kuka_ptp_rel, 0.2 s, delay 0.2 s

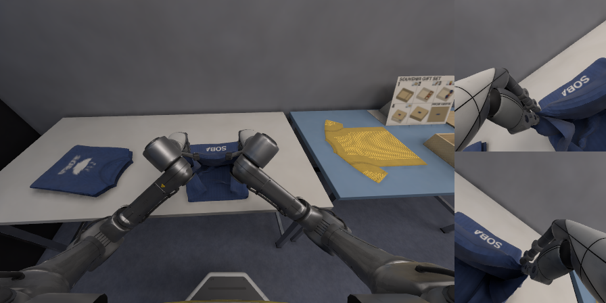R joints 30 16 -42 124 -7 -97 48, 593 -62 177, 28 2 -96, 96 7 28, 0, tips 18 44 134, 26 56 136, 3 48 134, -12 50 131. L joints 24 27 -35 130 -4 -96 50, 589 173 167, 28 2 -96, -96 -7 -28, 0, tips 17 -41 134, 25 -55 136, 7 -54 137, -11 -51 131. Torso joints 747. Base. Head 0 46. Camera 136 1 646, 69 0 -72, 0 -100 0

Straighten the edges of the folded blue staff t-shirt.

R: PTP_REL {A1 -4.37, A2 0.93, A3 -2.81, A4 1.25, A5 -4.20, A6 2.61, A7 1.23}
L: PTP_REL {A1 -4.02, A2 0.75, A3 -2.78, A4 1.11, A5 -4.03, A6 2.45, A7 1.80}
